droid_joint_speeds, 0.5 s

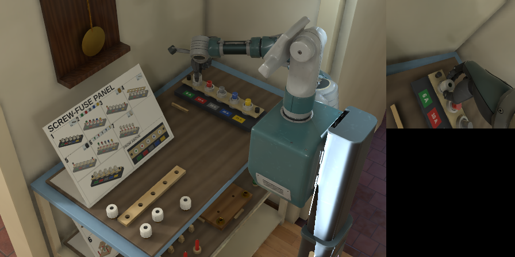R joints 76 50 -86 76 46 -78 89, 654 -375 98, 0 1 -100, 56 -83 0, 31, tips 15 23 124, 24 69 126, 6 70 125, -10 40 66, -21 39 59. Torso joints 679. Base. Camera -354 931 1309, 46 -58 -67, -79 -62 0

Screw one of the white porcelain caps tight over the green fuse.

[0.01, -0.34, 0.05, -0.44, 0.03, -0.57, 0.69, 0.87, 0.002, 0.027, -0.008, -0.001, -0.015, -0.005, 0.000, -0.013, -0.004, 0.000, 0.000, -0.006, 0.000, 0.000, -0.005, 0.002, 0.000, 0.000, 0.000]
